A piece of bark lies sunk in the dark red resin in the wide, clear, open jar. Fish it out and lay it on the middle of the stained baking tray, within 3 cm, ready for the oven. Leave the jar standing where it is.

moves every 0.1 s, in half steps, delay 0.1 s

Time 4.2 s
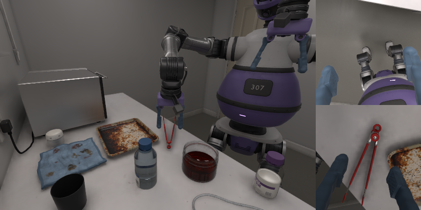C520 R509568377501599517400500508062e518490443 L586516364500600500416500554100e664474351

hold
hold
R497516500500500500474
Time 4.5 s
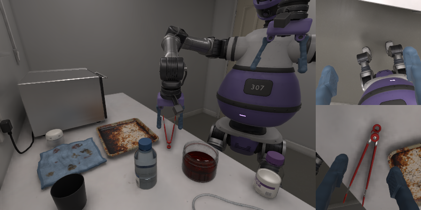C520 R509568377501599517400500508062e518490443 L586516364500600500416500554100e664474351

R497534500
R498548499
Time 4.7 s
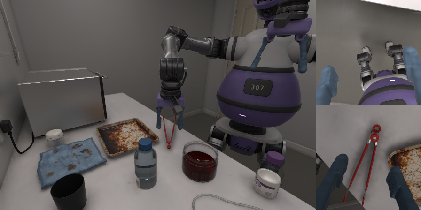C520 R509570377501599517400500508062e518491443 L586516364500600500416500554100e664474351

R498552499
R497546500
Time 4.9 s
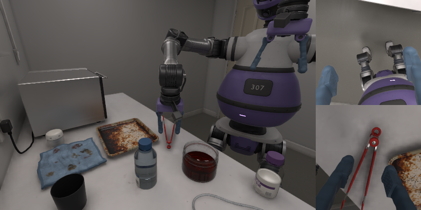C520 R509575377501598517400500508036e519494442 L586516364500600500416500554100e664474351

R498536499
R500524500
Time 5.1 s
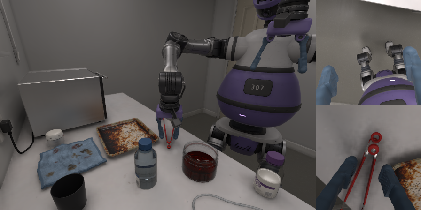C520 R509580377502598517400500508036e519497441 L586516364500600500416500554100e664474351

R502514501
R500506500
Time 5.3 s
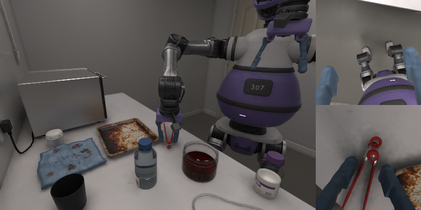C520 R509583377501598517400500508036e520499441 L586516364500600500416500554100e664474351

hold
hold
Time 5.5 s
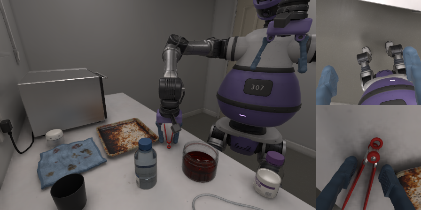C520 R509584377501598517400500508036e520499441 L586516364500600500416500554100e664474351

R500500500500500500486
hold
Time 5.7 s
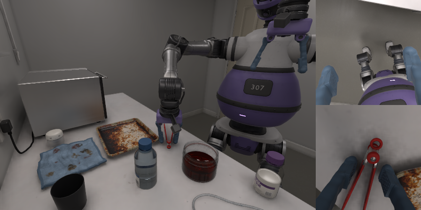C520 R509584377501598517400500508036e520499441 L586516364500600500416500554100e664474351

hold
R500500500500500500497
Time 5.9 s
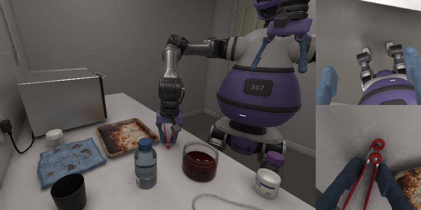C520 R509584377501598517400500508023e520499441 L586516364500600500416500554100e664474351

hold
hold
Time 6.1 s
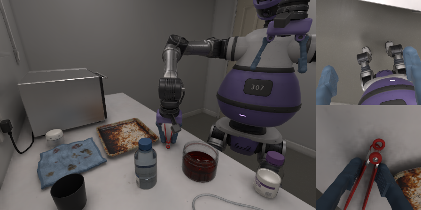C520 R509584377501598517400500508022e520499441 L586516364500600500416500554100e664474351

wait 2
R500482497493502499500
R501464496484502501500
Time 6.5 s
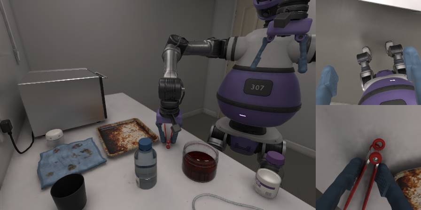C520 R509584377502599517400500508022e520499441 L586516364500600500416500554100e664474351

R499444494479500501500
R499434494475500503500
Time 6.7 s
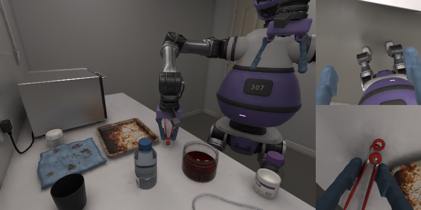C520 R509579376501600509400500509022e517496444 L586516364500600500416500554100e664474351

R498426496470500502500
R498422499468500503500e471450569
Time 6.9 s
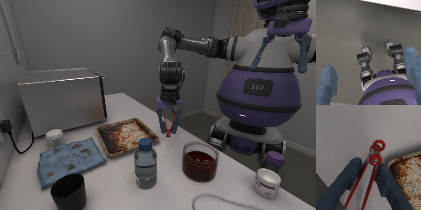C520 R509571376500600499400500509022e514491450 L586516364500600500416500554100e664474351

R499424502468502503500e476456570
R499428502468502503500e479466572
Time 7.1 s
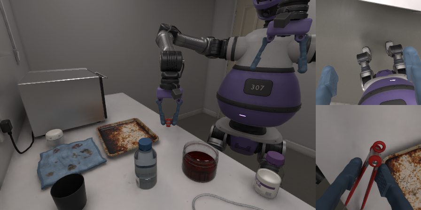C520 R508563376498599486400500509022e510485458 L586516364500600500416500554100e664474351

R498432503468502503500e482474572
R498436506468502503500
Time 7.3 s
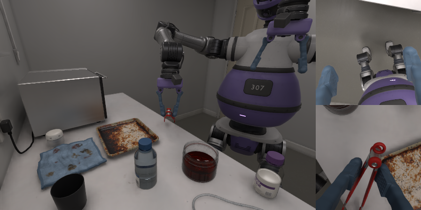C520 R508557376497597476400500510022e508481466 L586516364500600500416500554100e664474351

R498444506468502503500
R499450507468502503500
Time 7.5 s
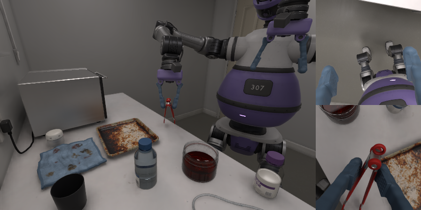C520 R508549376496593464401500511022e506479474 L586516364500600500416500554100e664474351

R498456509468502503500
R500462510468502503500
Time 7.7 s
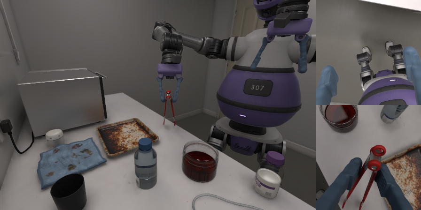C520 R508543377494586450401500512022e505479481 L586516364500600500416500554100e664474351

R501470511468504503500
R501476511468504505500
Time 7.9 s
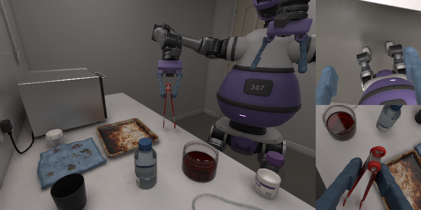C520 R508540378493581442401500512022e504480489 L586516364500600500416500554100e664474351

R505478509469502504500
R509474505470498502500
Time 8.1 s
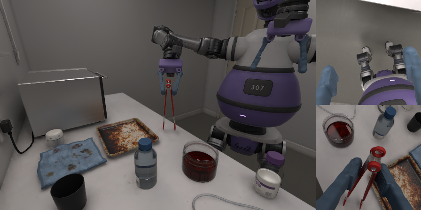C520 R508536380490571430401500514022e503482495 L586516364500600500416500554100e664474351

R513464493475494503500e500508526
R520452478478490503500e502494504
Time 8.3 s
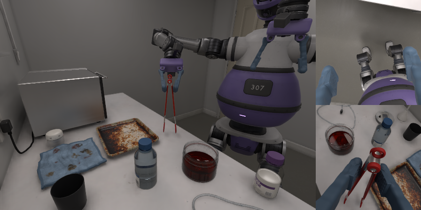C520 R509533380490562423401501513022e503485500 L586516364500600500416500554100e664474351

R525440458482488501500
R531432443486490502500
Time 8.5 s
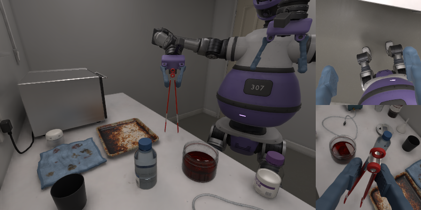C520 R512527377493556417400501509022e503484501 L586516364500600500416500554100e664474351

R534434430487494500500
R539440421487496500500
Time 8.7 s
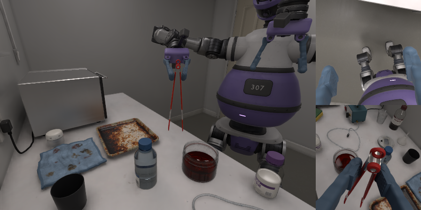C520 R514521372495553415400500506022e503482497 L586516364500600500416500554100e664474351

R541454415486498502500e510480422
R541468415486502502500e510492422
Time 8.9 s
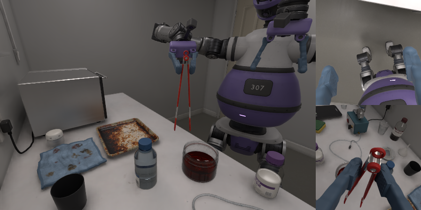C520 R520513361497547412400501504022e504479489 L586516364500600500416500554100e664474351

R537482423487502500500e509508426
R530494435488502499500e508518438
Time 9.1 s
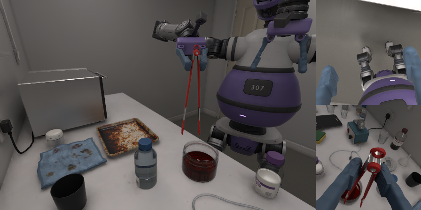C520 R523511353496544410400500504022e505478480 L586516364500600500416500554100e663474351

R522502456492502501500e506518457
R512504474494500501500e505514471
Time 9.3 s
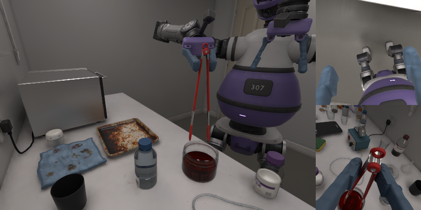C520 R527510345496539408400501505022e506480473 L586516364500600500416500554100e664474351

R504502488e501508488
Re500504497
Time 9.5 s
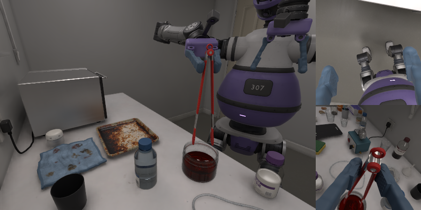C520 R528511342496538408400501505022e507481469 L586516364500600500416500554100e664474351

hold
hold
R498512499
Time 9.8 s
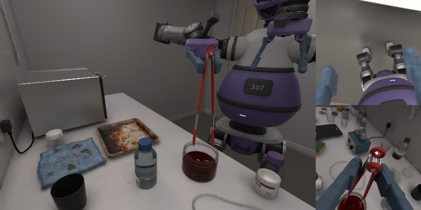C520 R528511342496538407400501505022e507482469 L586516364500600500416500554100e664474351

R498528496502502501500
R498542496504502501500
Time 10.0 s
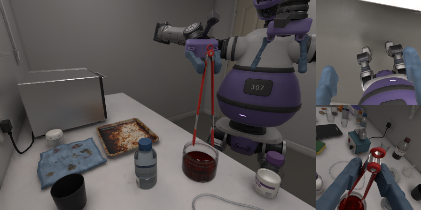C520 R528512342496538407400501505022e507482469 L586516364500600500416500554100e664474351

R498550496504500501500e500516490
R498552499
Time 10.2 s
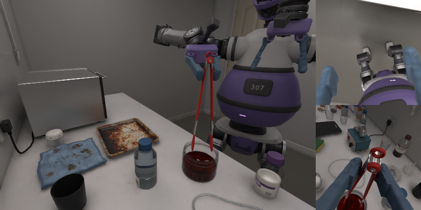C520 R528515342495539408400500506022e506485468 L586516364500600500416500554100e664474351

R500550500
R500544500
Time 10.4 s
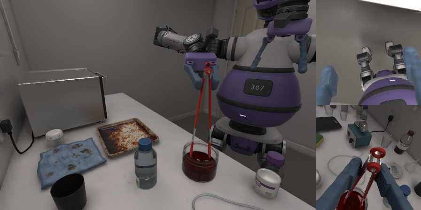C520 R528522341495540409400500505022e506487467 L586516364500600500416500554100e664474351

R500538500
R500530500
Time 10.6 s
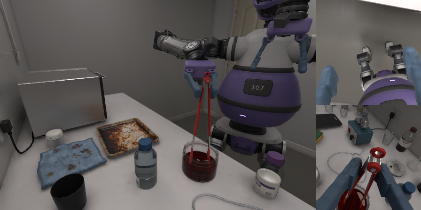C520 R528528341495540409400500505022e506491466 L586516364500600500416500554100e664474351

R500524500
R500518500
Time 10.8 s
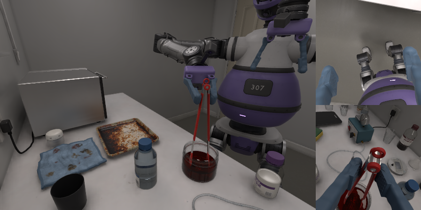C520 R528530341495540409400500505022e506494466 L586516364500600500416500554100e664474351

R500512500
hold
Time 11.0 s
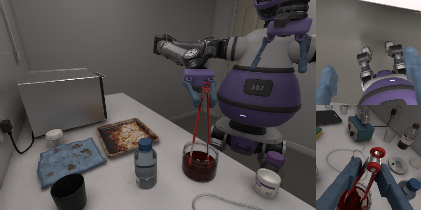C520 R528533341495540408400500505022e506496466 L586516364500600500416500554100e664474351

R499510502
hold
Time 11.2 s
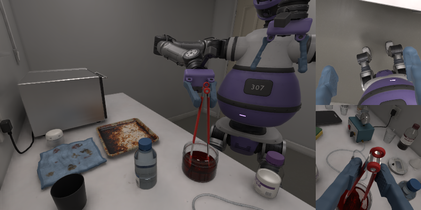C520 R528533341495539408400499505022e506496466 L586516365500600500416500554100e664474351

hold
R499510502503500500490
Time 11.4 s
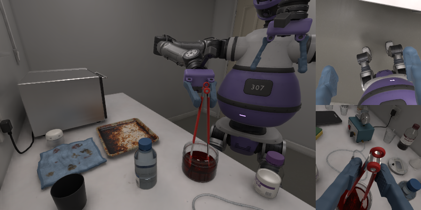C520 R528533341495539408400499505022e505497466 L586516364500600500416500554100e664474351

R497510500503500500490
R497510500501500498490
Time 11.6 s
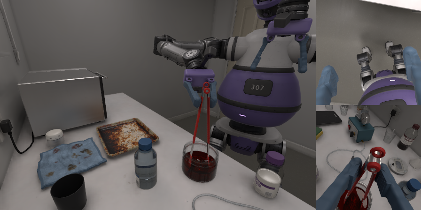C520 R528533341495539408400499505022e505496466 L586516364500600500416500554100e664474351

hold
hold
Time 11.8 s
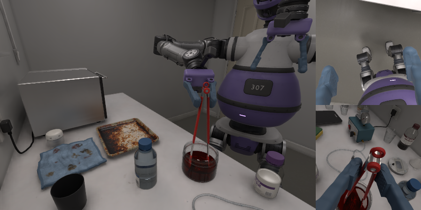C520 R528533341495539408400499505021e505496466 L586516365500600500416500554100e664474351

hold
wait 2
R500502500e501488498
